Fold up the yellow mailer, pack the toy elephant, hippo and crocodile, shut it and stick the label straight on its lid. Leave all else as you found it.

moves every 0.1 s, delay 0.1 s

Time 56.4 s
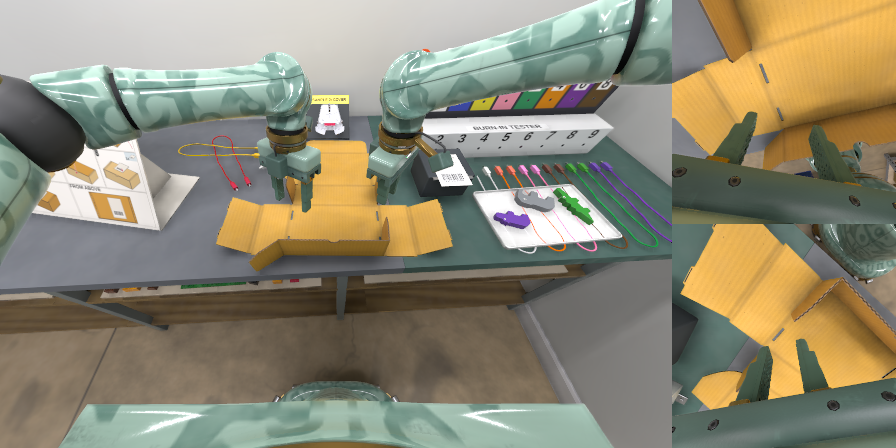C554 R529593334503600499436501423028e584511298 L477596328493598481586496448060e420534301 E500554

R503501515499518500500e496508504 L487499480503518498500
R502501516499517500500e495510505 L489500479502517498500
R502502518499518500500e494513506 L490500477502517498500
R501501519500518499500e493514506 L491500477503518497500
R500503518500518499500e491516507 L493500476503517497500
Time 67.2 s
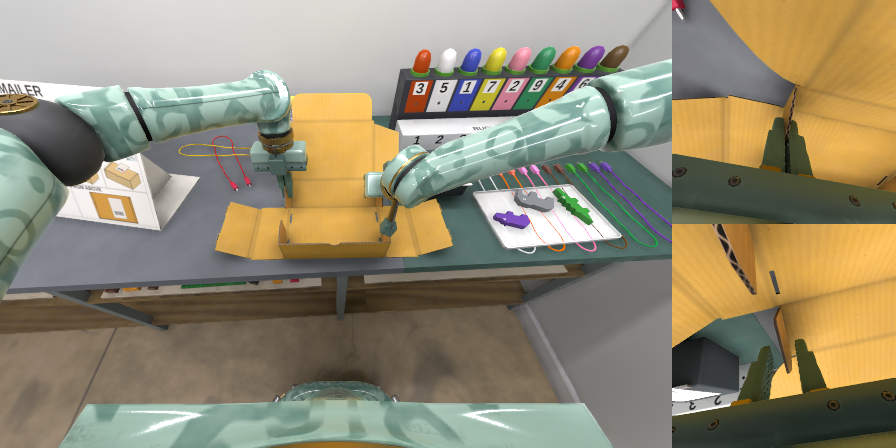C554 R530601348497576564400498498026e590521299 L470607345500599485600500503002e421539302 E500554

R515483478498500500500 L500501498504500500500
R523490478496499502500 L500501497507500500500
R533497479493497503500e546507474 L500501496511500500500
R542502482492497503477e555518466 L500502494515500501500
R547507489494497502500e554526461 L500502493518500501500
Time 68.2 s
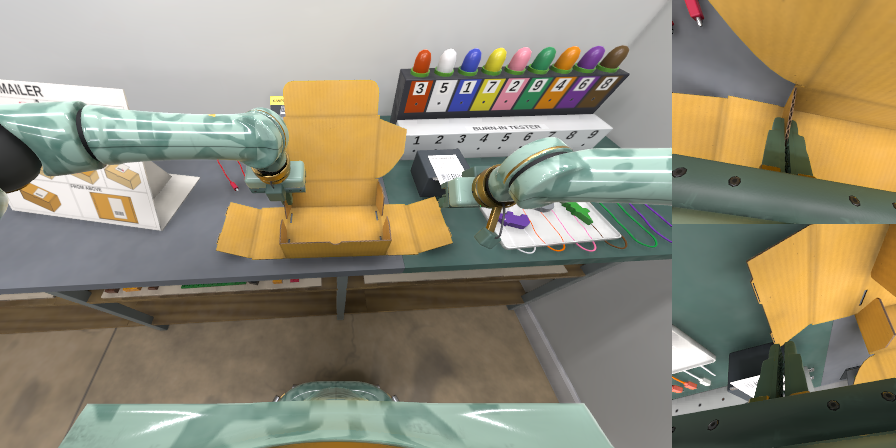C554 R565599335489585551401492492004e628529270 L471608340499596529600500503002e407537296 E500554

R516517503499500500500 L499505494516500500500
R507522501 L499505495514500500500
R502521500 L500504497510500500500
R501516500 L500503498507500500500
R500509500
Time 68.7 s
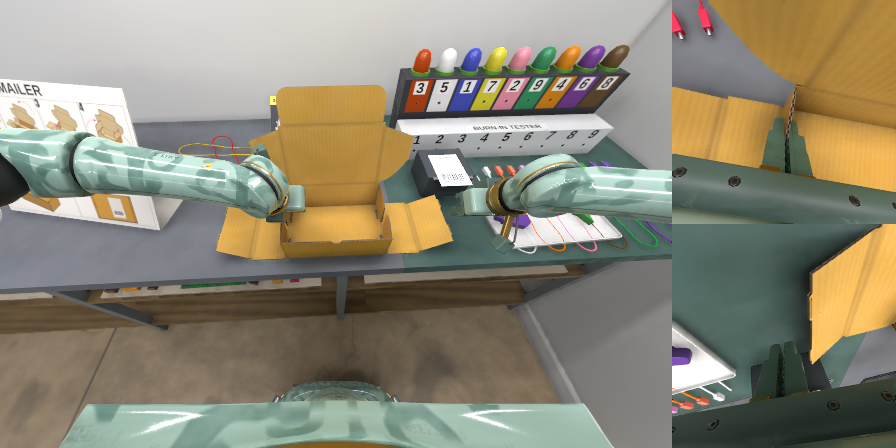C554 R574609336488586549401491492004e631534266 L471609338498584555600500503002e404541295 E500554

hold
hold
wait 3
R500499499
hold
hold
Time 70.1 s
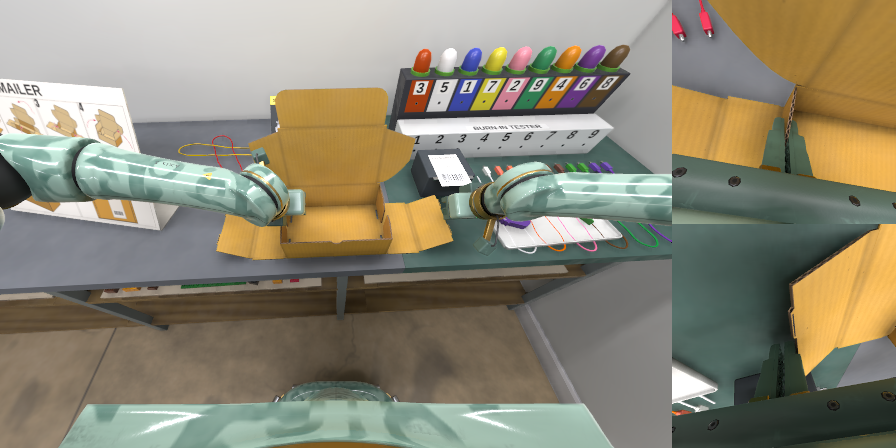C554 R568613338485586549401489488004e628535271 L471609337498582558600500503002e404542294 E500554

R492495500499496507500
R490496500500497506500e500496500
R489497500500498504526e499497502
R491499500e497501504
R493503500e496501506
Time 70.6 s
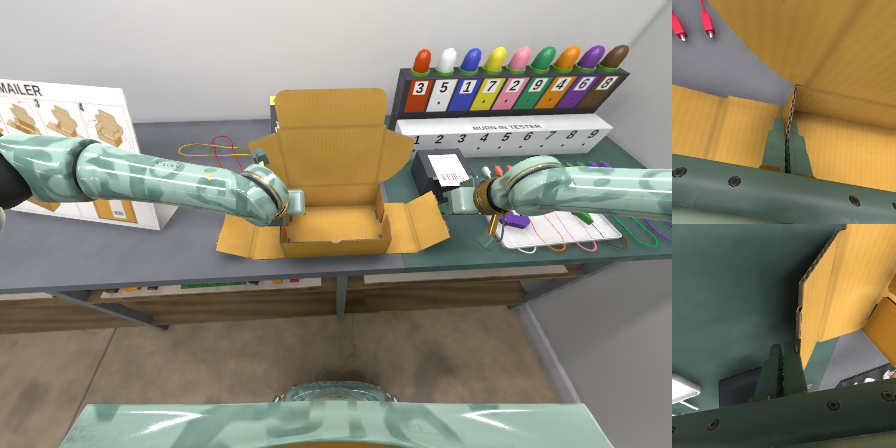C554 R564610338473584547404479482008e628534270 L470609338497582558600500504002e404542295 E500554

R489507500499498501500
R485507500499497503500
R485504501500497504500
R488496500
R490491498500500498500
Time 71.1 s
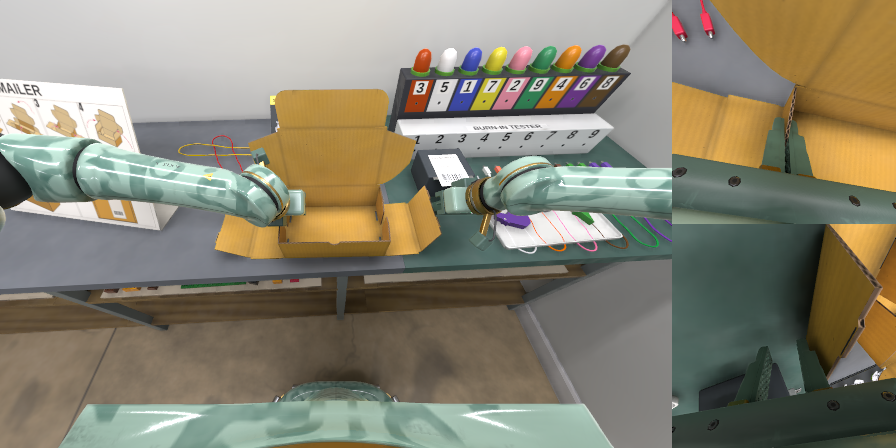C554 R559610338467582546406473479030e627535272 L471609337498582558600500503002e404542294 E500554

R489487498500503494500
R487483498500505491500
R486481498501506489500
R484480498501507488500
R482481498501507488507
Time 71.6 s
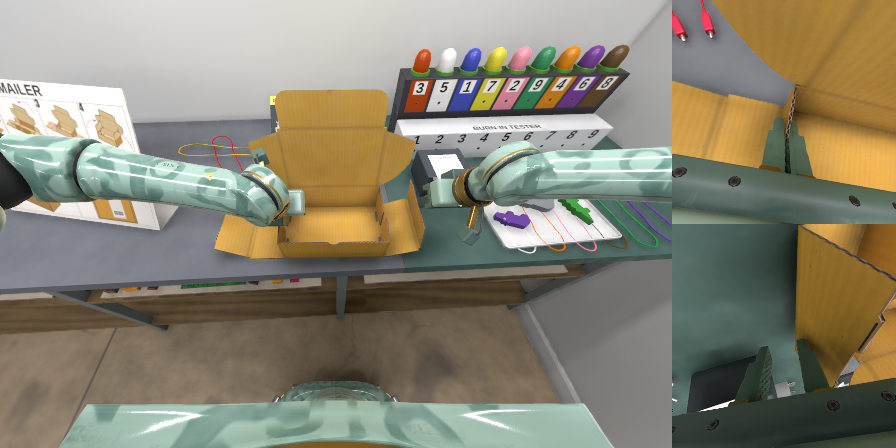C554 R553603337479585548402485485029e622530278 L471609337498582558600500504002e404542295 E500554

R479483498501506490500
R477486498501504493512
R474491498500502496500e471483519
R473496498499501498509
R470501498
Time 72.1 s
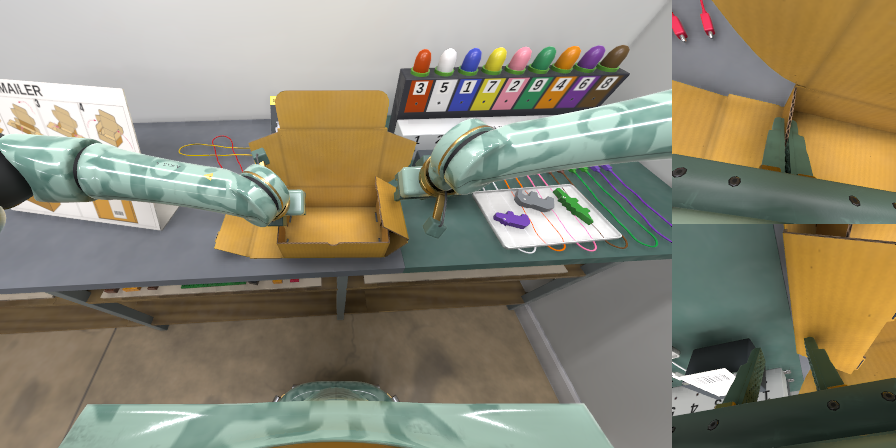C554 R540595336497587550400500494055e603519292 L471609338498582558600500503002e404542295 E500554

R470506498500500500500
R479511498
R489514499500500500494
R494516499
R497515500
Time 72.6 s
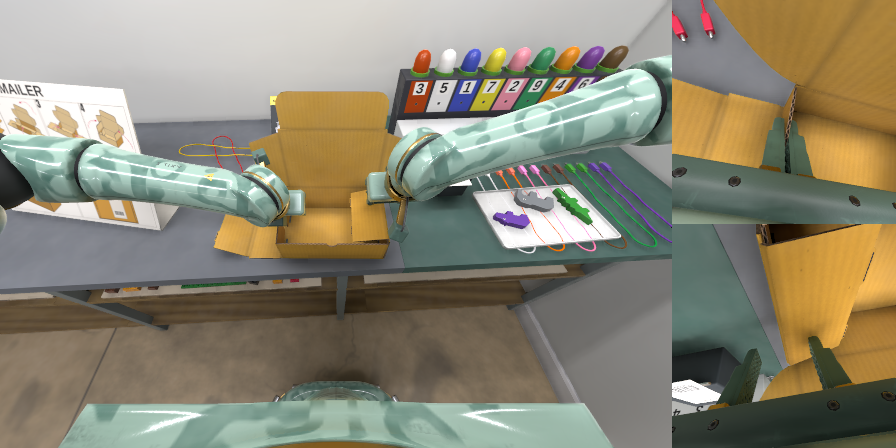C554 R529599336497587550400500494048e594522298 L471609338498582558600500503002e404542295 E500554

R499511500
R500505500500500500500
hold
hold
hold
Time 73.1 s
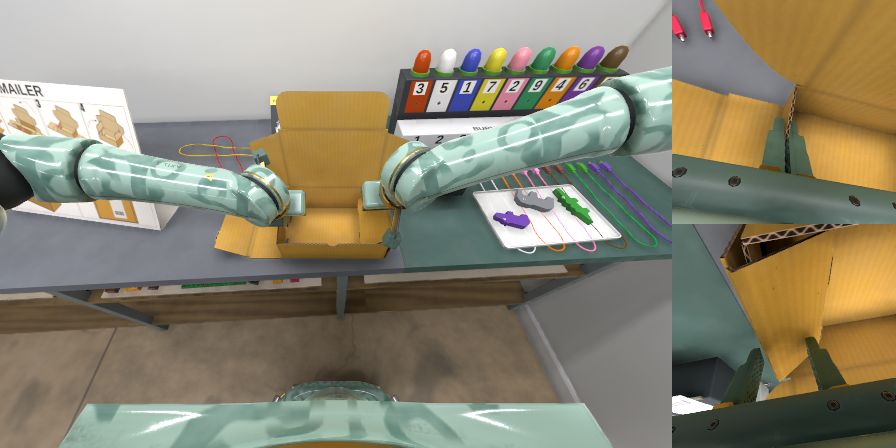C554 R528602335497587550400500494048e593524299 L471609337498582558600500503002e404542295 E500554

hold
R496509496499503499500
R491518492497506499495
R494520495496505499500
R499516500497502500496
R502514502497500500500
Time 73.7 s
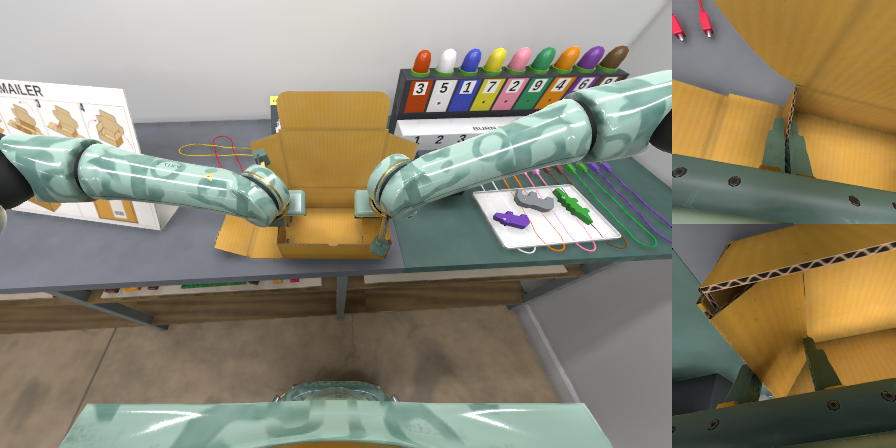C554 R525609334500588547400500500040e588527301 L471609337498582558600500503002e404542295 E500554

R502514502497500500500
R504509501498500500500
R507502501499500500484
R507500500
R505499500501500500490
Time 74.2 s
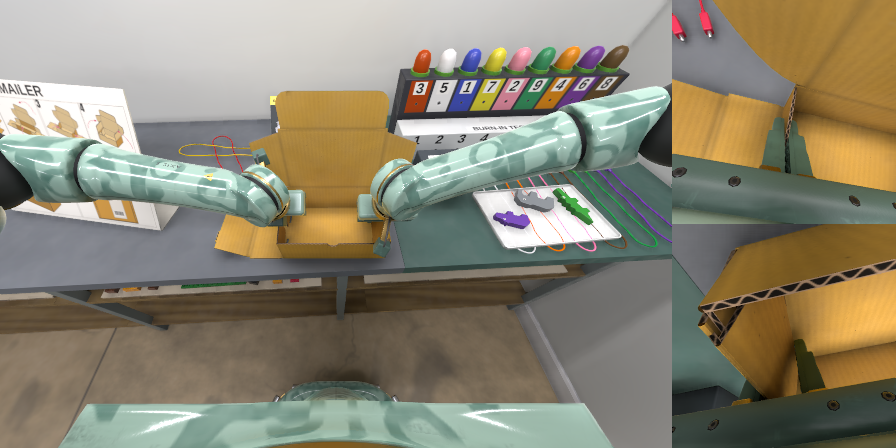C554 R527613334500590543400500500025e589530301 L471609337498582558600500503002e404542295 E500554

R505500500502501497500
R504500500503502495497
R505500500504503494500
R505501500505503493500
R503505500504503495500
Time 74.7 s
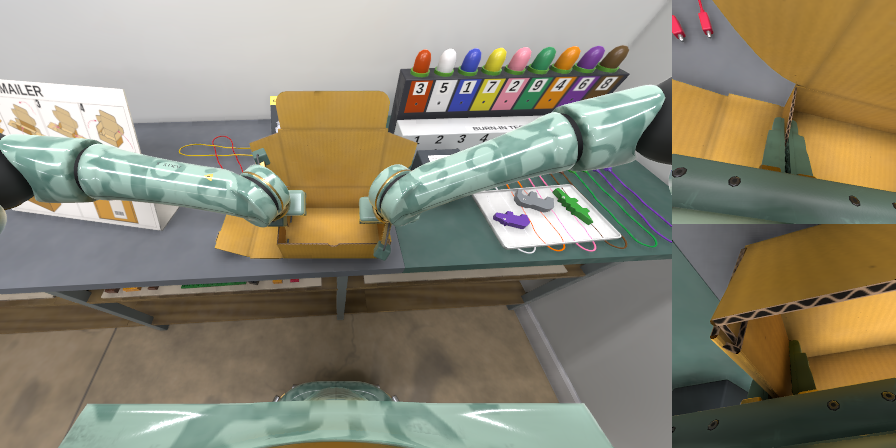C554 R530613334508587548400507504014e587529302 L471609337498582558600500503002e404542295 E500554

R502509500
R501509500501501498496
R502509500500501498509
hold
hold
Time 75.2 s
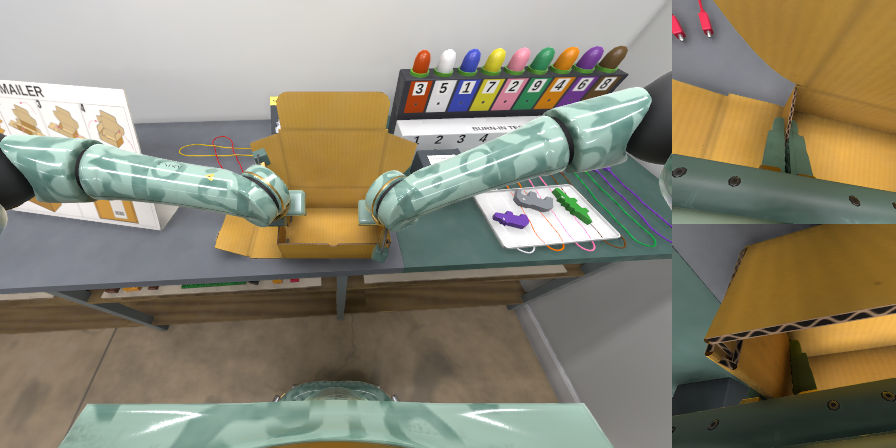C554 R530614334509586549400508504015e586530302 L471610338498582558600500503002e404542295 E500554

hold
hold
R501510500
R501513500
R501514500
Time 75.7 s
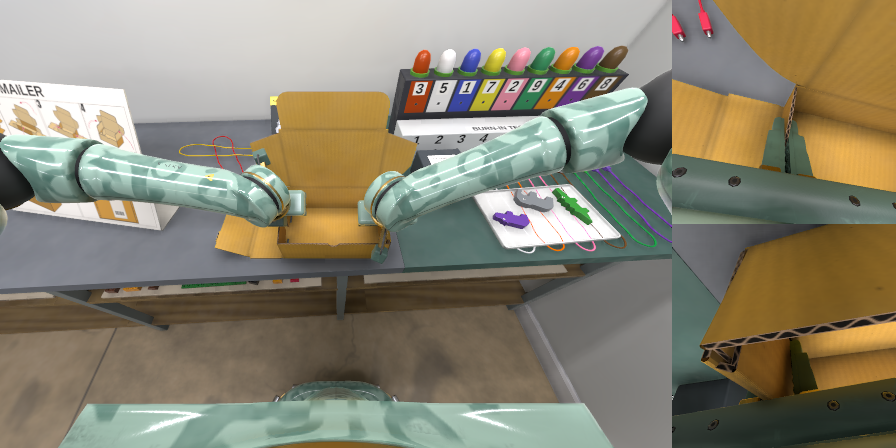C554 R530615335510587549400509505016e585530303 L471610338498582558600500503002e404542295 E500554

R501514501
hold
R501513501502500499512
R502513501
R502513501e492505503
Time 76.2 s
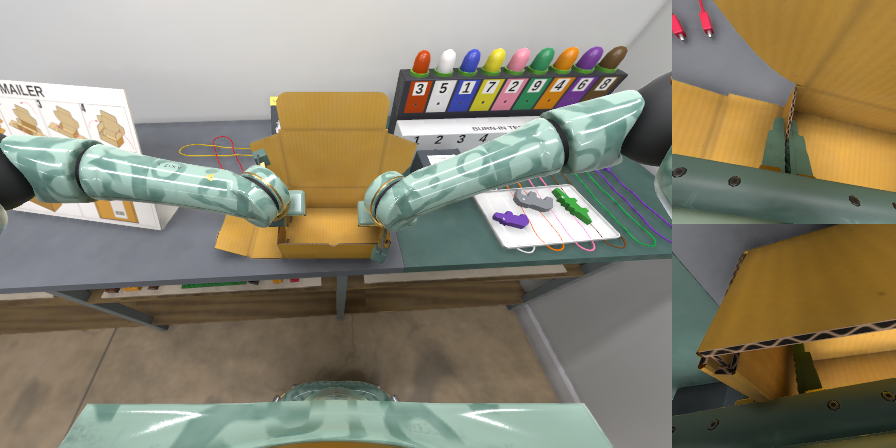C554 R530615334509587548400508504028e586531303 L471610338498582558600500503002e404542295 E500554

Re492505503
hold
R502512502503501499500
hold
hold
R501504502503499500500
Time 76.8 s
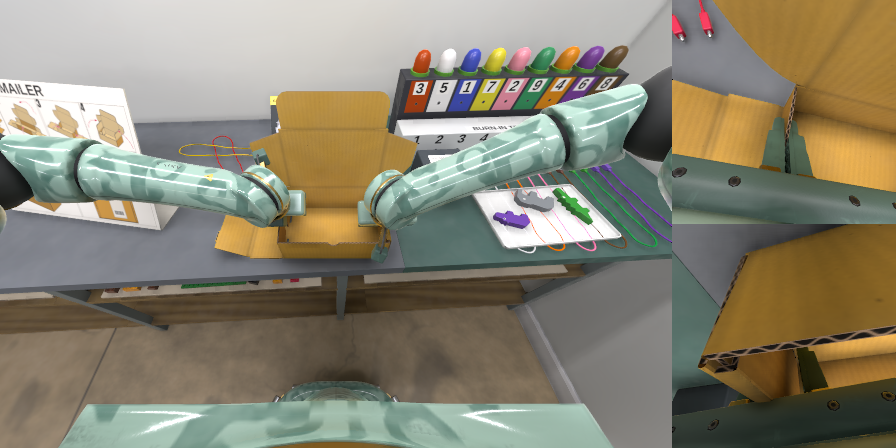C554 R530615334510588547400509504028e585529303 L471609338498581558600500503002e404542295 E500554

R500497503501498502500 L499501501499500500526
R499493503500497505500
R498492502498496508480 L500500499
R498494500498497506500 L500493495
L499486490
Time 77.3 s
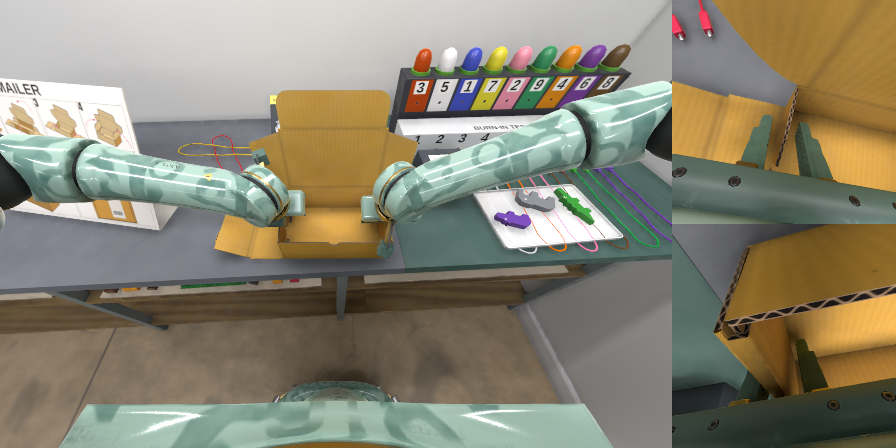C554 R530613334501590544400502500023e590529300 L471609337498582557600500503028e404542294 E500554

L497480486
L495477483
L487478485499501499503
L477483490498502498500
L466490495497502497500
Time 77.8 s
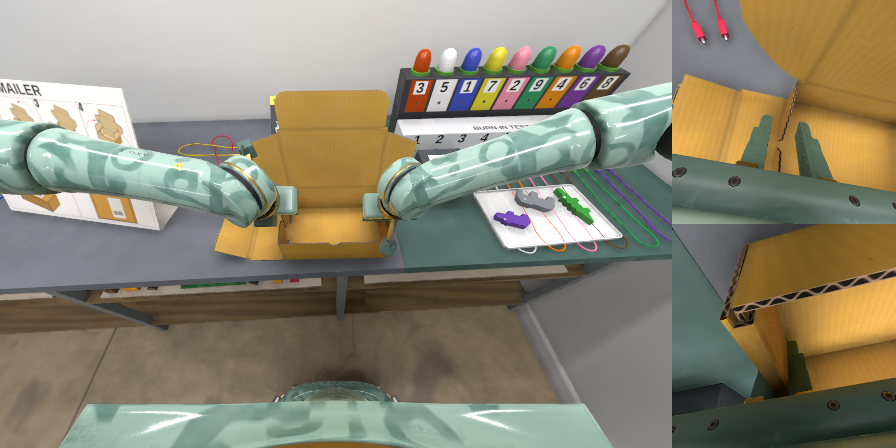C554 R529612334499590544400500499009e591529300 L468599330499582557600499502031e398536291 E500554

L458495498496502497476
L452500501497503497500e457501456
L451506503498503497500
L452510503498502498500
L454511504498501499500
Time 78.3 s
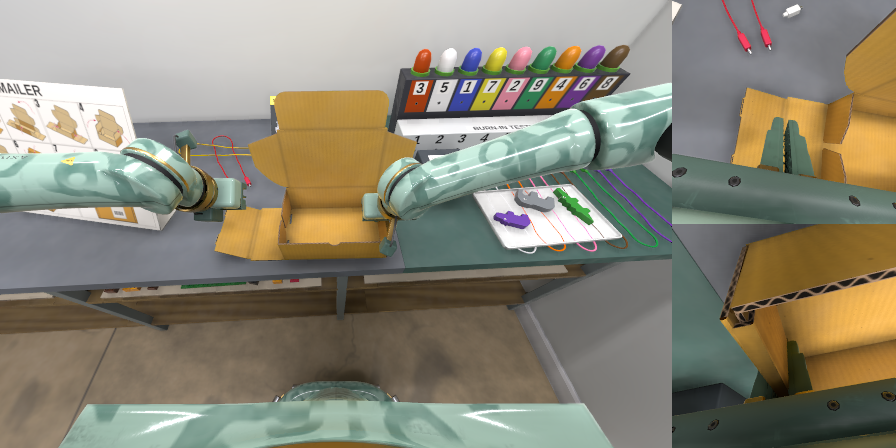C554 R529612334499590544400500499009e591529300 L443598329508585552600493497004e374537266 E500554

L462511504498501499500
L472512503499501499500
L482517501
L492522500
L497521500
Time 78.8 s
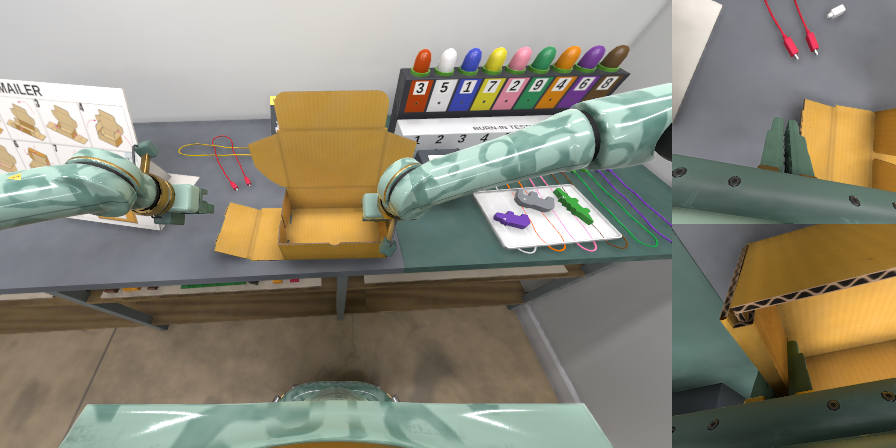C554 R529612334499590544400500499009e592529300 L427605331510586550599491496004e370539256 E500554

L500517500
L500509500
hold
L501500499
hold
hold
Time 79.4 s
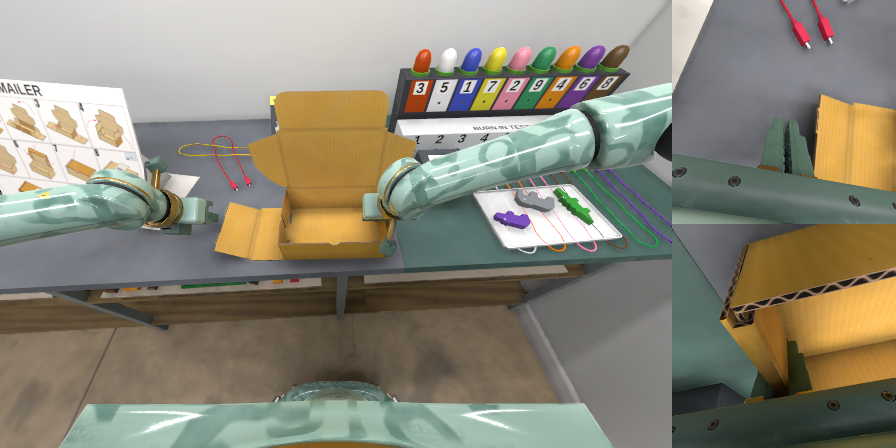C554 R529612334499590544400500499009e591529300 L426612331510586550600491496004e370542257 E500554

hold
R501500499
R501500498
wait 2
R500500500
hold
L506501497500499500500
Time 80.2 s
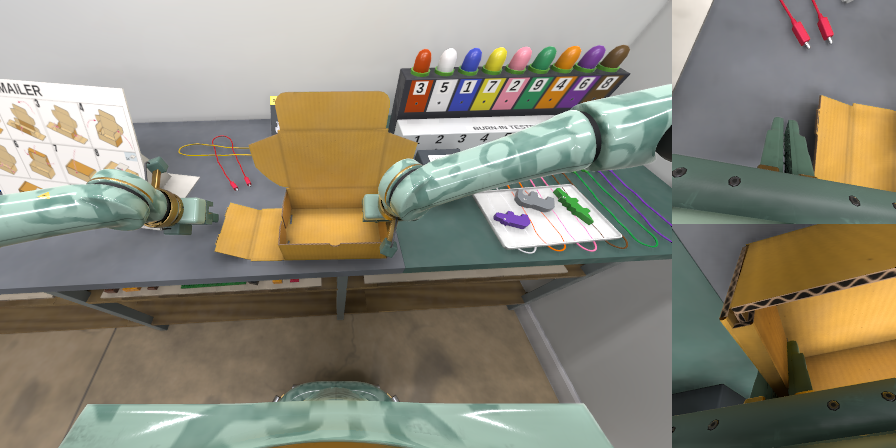C554 R529613334499590544400500499009e592529300 L426612331510586550600491496004e370542257 E500554

L517503492500498500500e505500511
L520502491500499498500
L514497495500501496500
L508495499500503494500
L507496500500505493500
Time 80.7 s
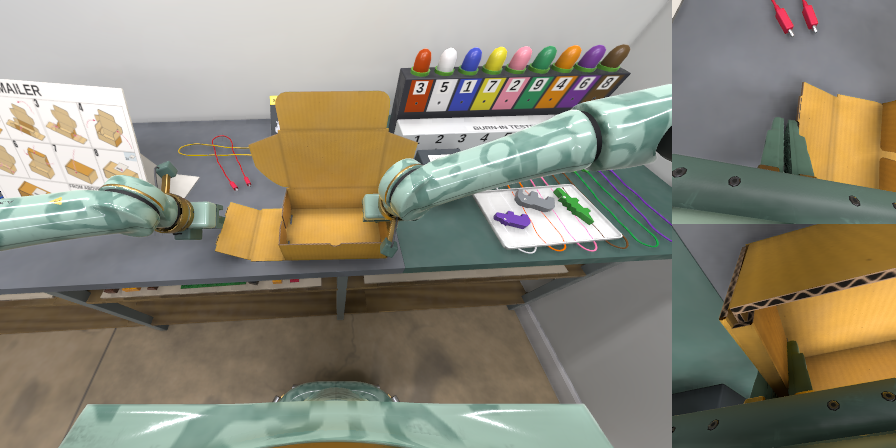C554 R530613334499590544400500499009e592529300 L433612328513585550599487496004e371542260 E500554

L508498500500504493500
L509499500500503494500
L507500501500502497526
L505502501
L508503501
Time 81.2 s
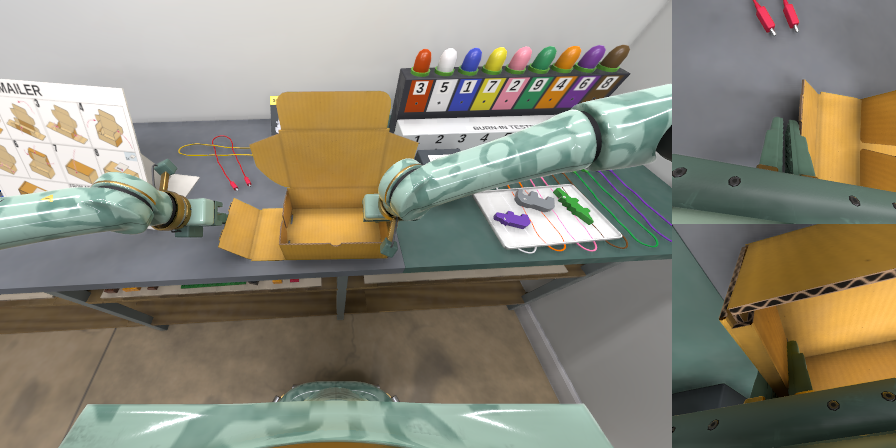C554 R530613334500590544400500499009e592529300 L436610329523583550597478491021e370542258 E500554

L514506499499502498500
L516506500499504496500
L515506500499504496500
L511495501500501499500
L510488499500498504500
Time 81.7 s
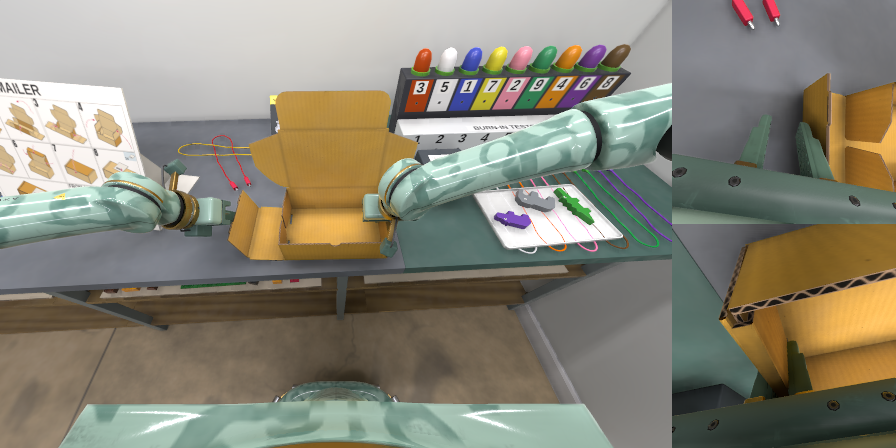C554 R530613334500590544400500499009e592529300 L443610329530582548595472488030e372542261 E500554

L512484498500496509500
L513482498500494511500
L515480499500493512500
L517480499500493512500
L520482499500494511507e530482535
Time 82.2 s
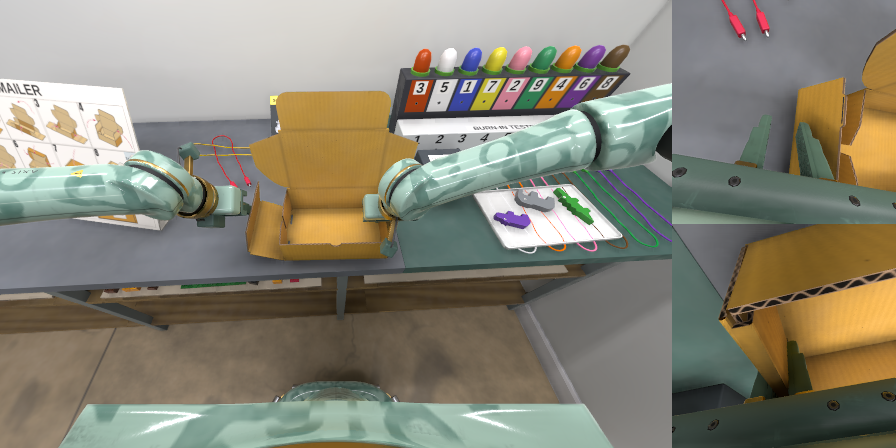C554 R530613334500590544400500499009e592529300 L450601329508586550600491499029e380537275 E500554

L523485498500496508500e532481532
L525488499500497505512
L526493499
L528498500499500501509
L531503500
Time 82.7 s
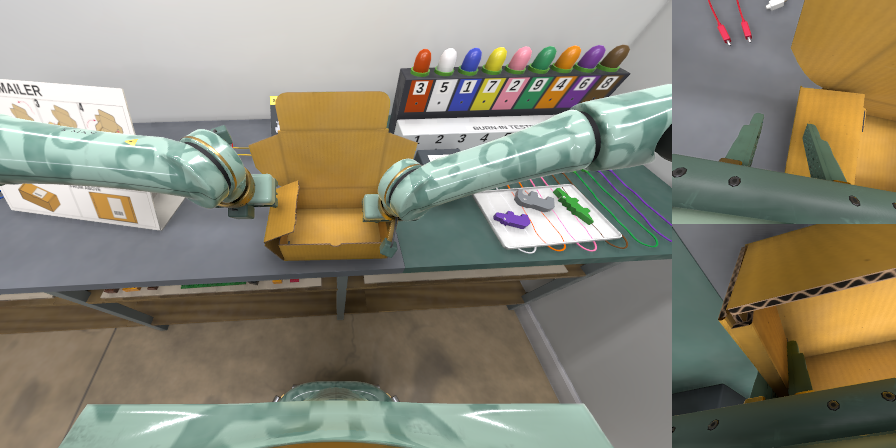C554 R530613334500590544400500499009e592529300 L462595329499586550600500503055e392531287 E500554

L527508500500500500500
L516513500
L508515500500500500494
L504516500
L502513500
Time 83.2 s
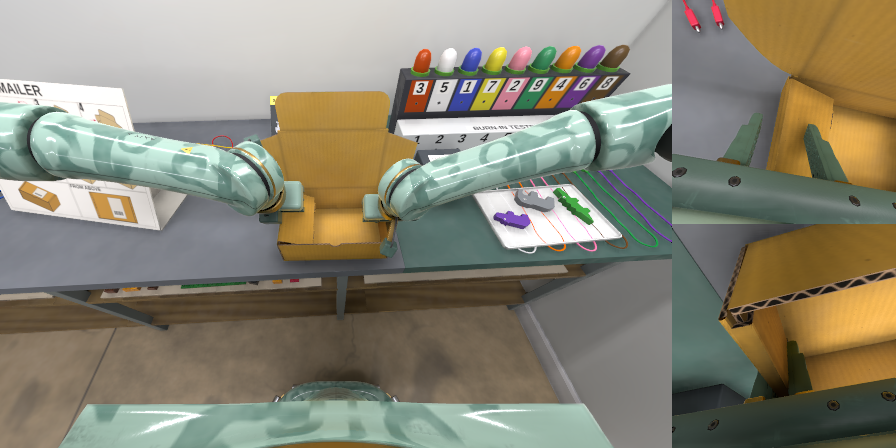C554 R529613334499590544400500499009e592529300 L472600329499586550600500503048e403533294 E500554

hold
L499502499
hold
hold
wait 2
L502510502498500500500
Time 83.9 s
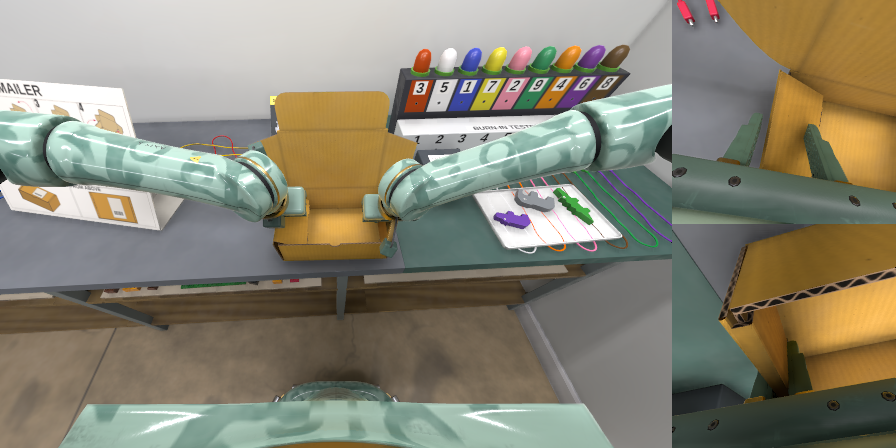C554 R529613334499590544400500499009e592529300 L473603329499586550600499503049e404535295 E500554

L505518504497500500495
L503520504496500501500
L499516503497500501497
L498514502497500500500
L498512502497500500500
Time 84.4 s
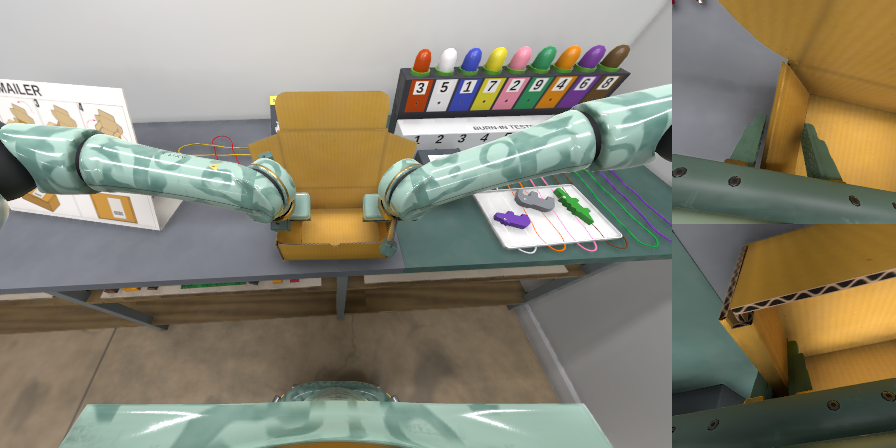C554 R529613334499590544400500499009e592529300 L474612331499589545600500503041e406540296 E500554

L495508501
L493502500500500500484
L493499500
L492499500501499501490
L493499500502498503489
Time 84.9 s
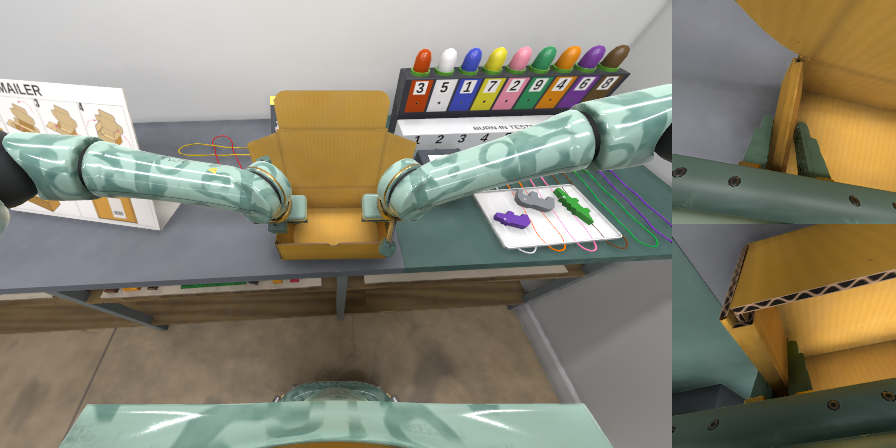C554 R529612334499590544400499499009e592529300 L471614331499590544600500504017e405542295 E500554

L495499500503498505500
L495499500505497507500
L494500500506496507500
L495504500504497505500
L496508501
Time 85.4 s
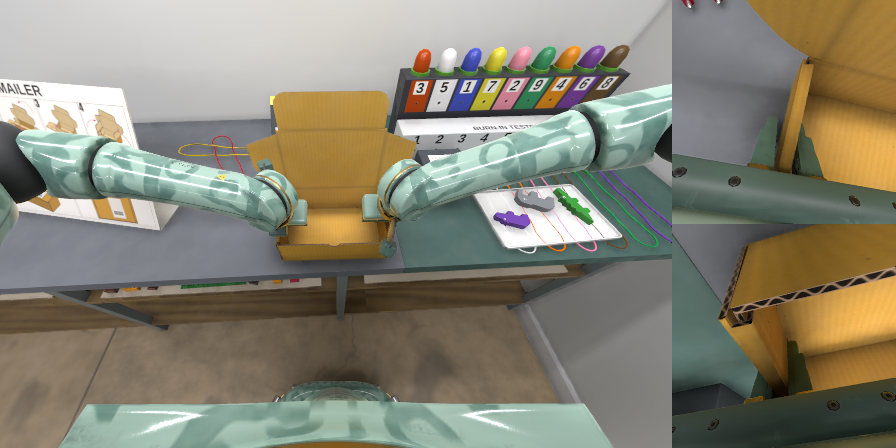C554 R529612334499589545400499498009e592529300 L470614331490587548599507508016e408541296 E500554

L496509501
hold
hold
hold
L496510501
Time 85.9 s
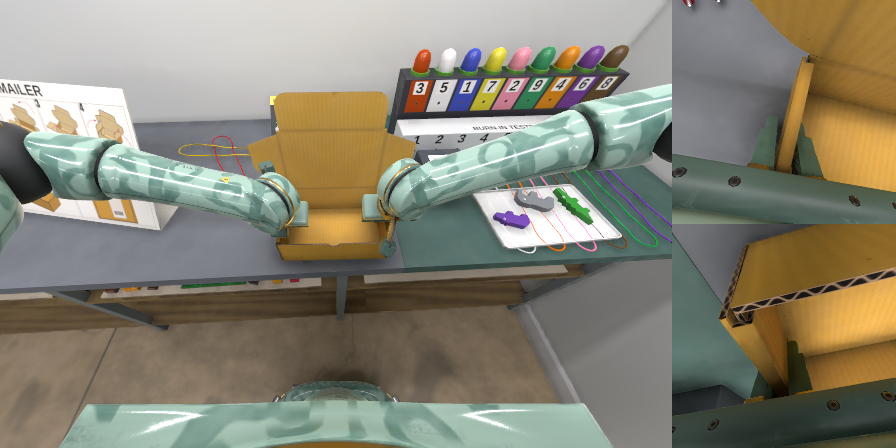C554 R529613334499590544400500499009e591529300 L470615331489587548599508508016e408542297 E500554

L496513501
L495515500
L495515500
hold
L495514501502499502512
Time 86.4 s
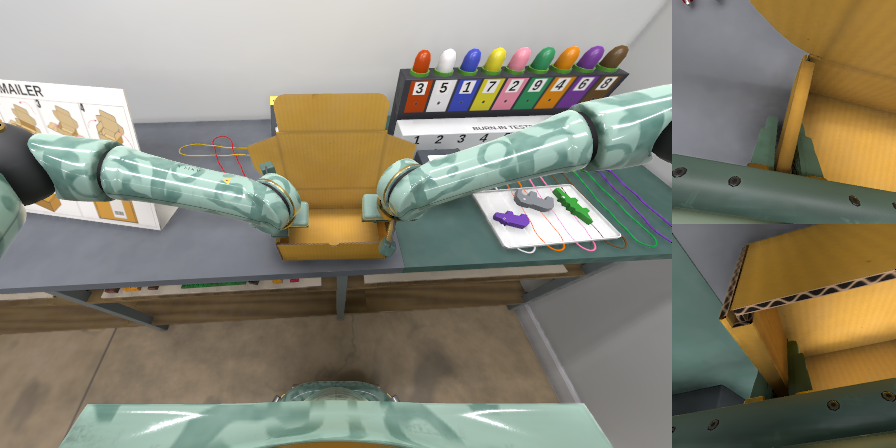C554 R529613334499590544400500499009e591529301 L470616332489587548599508508016e408543297 E500554

L495514501
L496515501
hold
hold
hold
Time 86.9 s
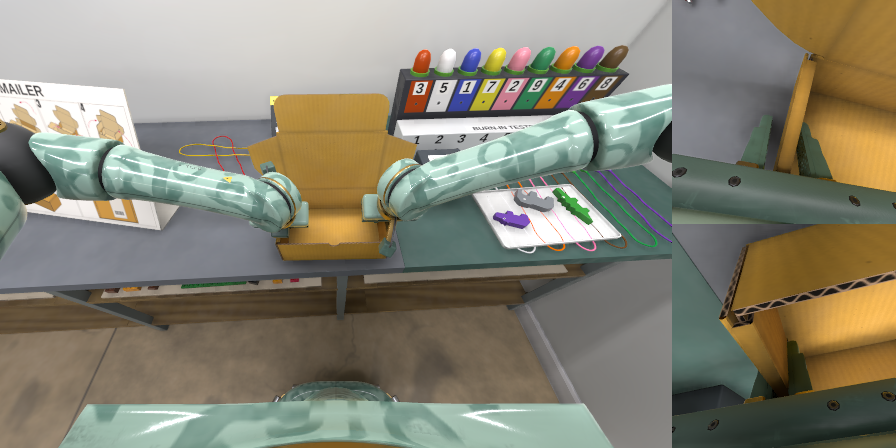C554 R529613334499590544400500499009e591529301 L469616331488588546599509508028e409542298 E500554

R501500501500500499523 L497505502502501498504
R501498501 L498496501501503496500
R500492498 L499489499501502496500
R500485493501499500500 L500481494e494487497
R500477488 L501473488501501498500e495480497
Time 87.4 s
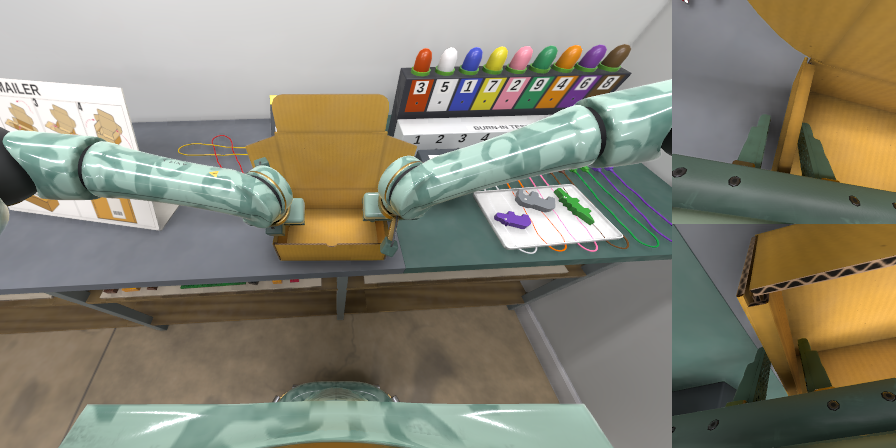C555 R530610333500590544400500499032e592528299 L469613330493589545600504506032e406541295 E500554

R499471486500499500500 L501469485500502498500
R499470486 L501468485499502498500
R499471486 L501468486499501498500
R500477488500499500500 L501474488
R500484492 L500483492499500499500
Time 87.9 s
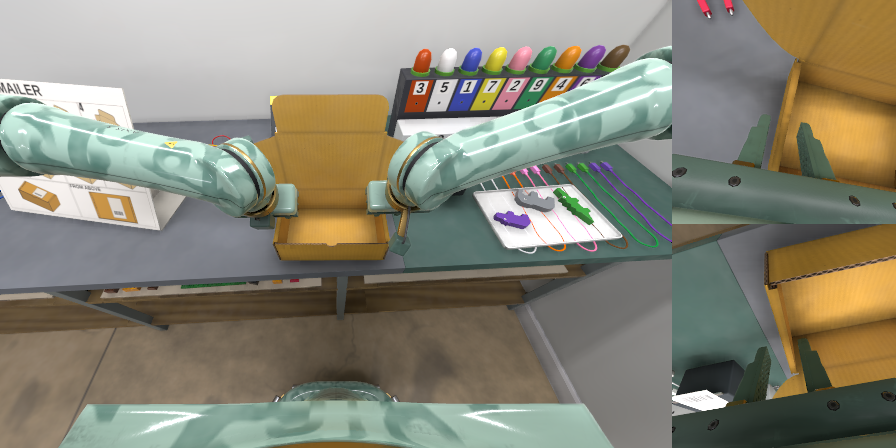C554 R529595326499590544400500497032e594517296 L470596323498589545600501504032e401530293 E500554

R500492496 L500491496
hold
hold
R500500500
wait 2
R510500502499497499540 L498500498499503501508
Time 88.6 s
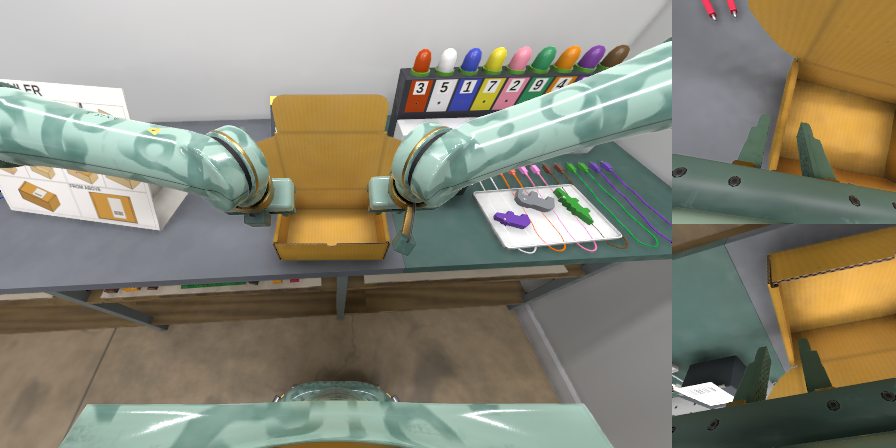C554 R529592324498590544400500496032e595514295 L470593321499590544600500504032e401527292 E500554

R521500504497494498540 L497499497499506501500
R528501506496492498540 L495497495498509502500
R533501508496491498510 L492497494497511503500
R541501509496489497500 L491496493497514503500
R547501510495487497500 L490496492497516503500
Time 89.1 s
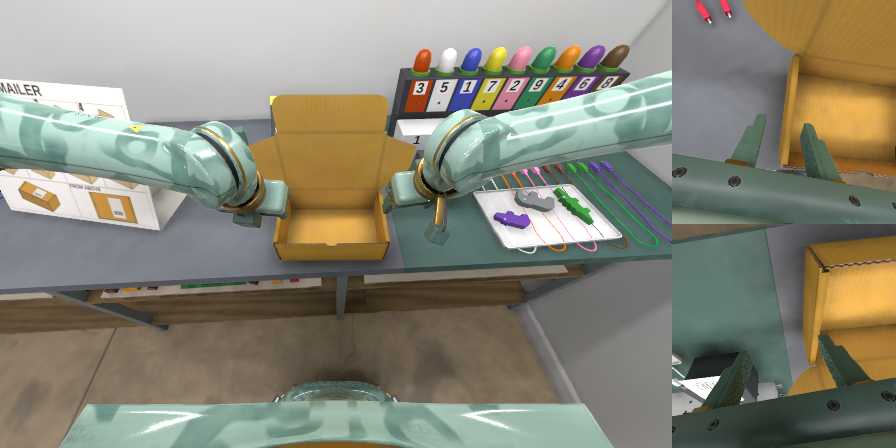C554 R540593327496592539401502485075e607517289 L467592319501591541600503491040e396527289 E500554

R550501511495486497500 L489496491496517504500
R552502512495485496500 L488496491496517504500
R553502512494485496500 L488496491496517504500
R552501511494485496500 L489496491496517505500
R553501512494485495500e511505485 L488495491496518505500
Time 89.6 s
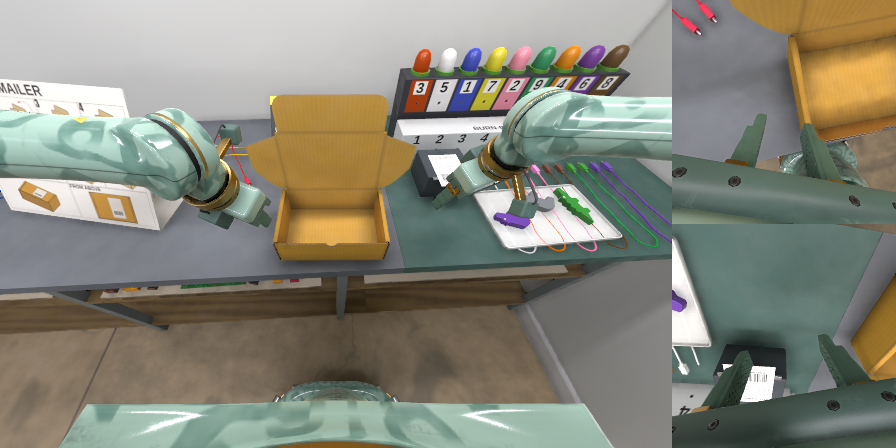C554 R568594333493596528409505459075e625524273 L461590315507594533591507460040e387528282 E500554

R553501512494485495500e507504490 L488495491496518504500
R553500512495485496500e505504493 L488496491496517504500
R552501512495485496500 L488496491496517504500
R553501512495485496500 L488495491496517504500
R552501512494485496500 L487496491496517504500
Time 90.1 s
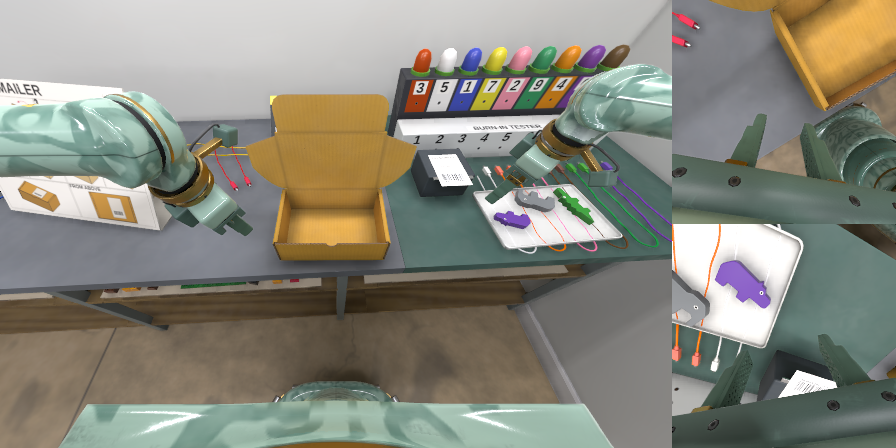C554 R597595340493599515424505435075e629527267 L455588310509597523572510431040e381528275 E500554

R552501512494485495500 L487496491495518505500
R549501511495486495500 L488496491496517505500
R542501509496488496500 L488495491496517504500
R534501508497490497500 L486495490496517504500
R527501507497492497500 L478492486496517504500
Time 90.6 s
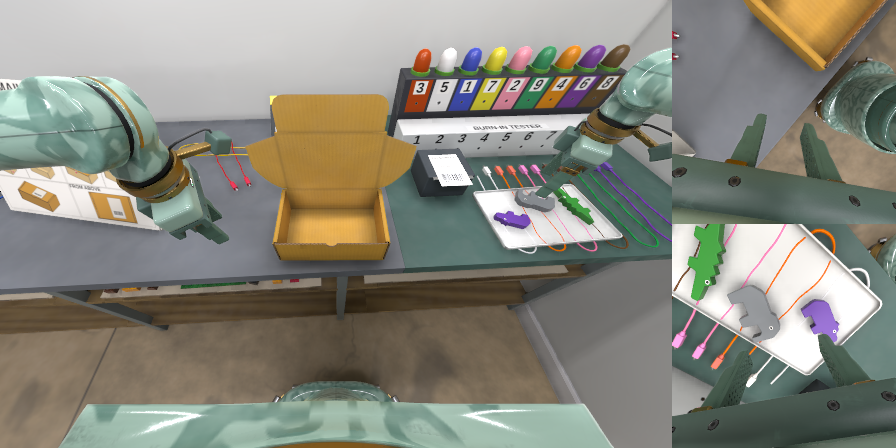C554 R624595346497600503444501417075e626530273 L448585305507599512545508411040e377528270 E500554

R522500506498493497500e490501513 L469489480496516504500
R512499503 L462486475496515504500
R504499500500499499500 L459485474497515504500
L462487476497513504500
L468489480497511503500
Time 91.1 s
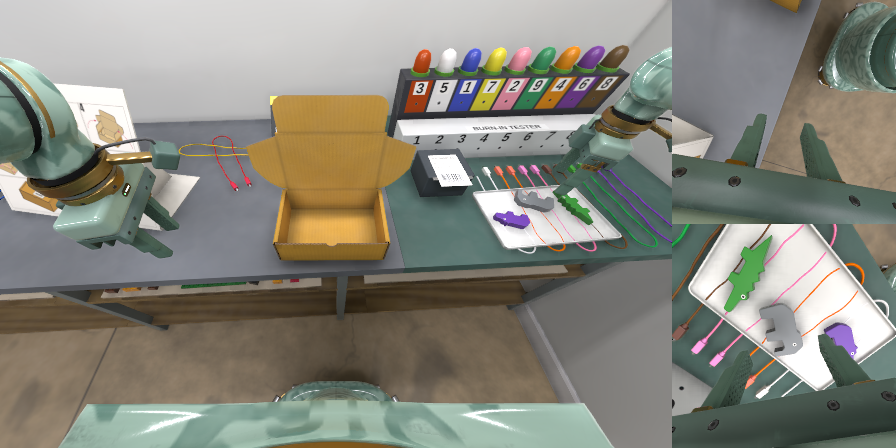C554 R634596348500600500452500412075e622531278 L432580294503600504515504401040e369529254 E500554

L476491485497508502500
L484494490498505502500
L492497495
L498499498
hold
